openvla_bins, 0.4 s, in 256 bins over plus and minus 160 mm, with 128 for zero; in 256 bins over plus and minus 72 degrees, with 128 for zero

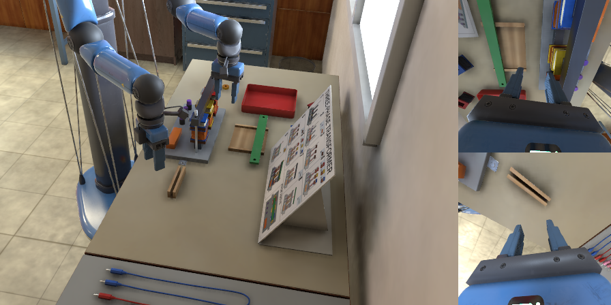R -207 21 1226, -4 80 60, 59 51 -63, 48. L -10 -184 1466, -5 80 60, -94 -24 24, 46. Base. Camera 1672, 4 -79 -61

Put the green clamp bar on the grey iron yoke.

128 128 128 128 128 128 130 138 148 156 129 134 132 124 128 128 128
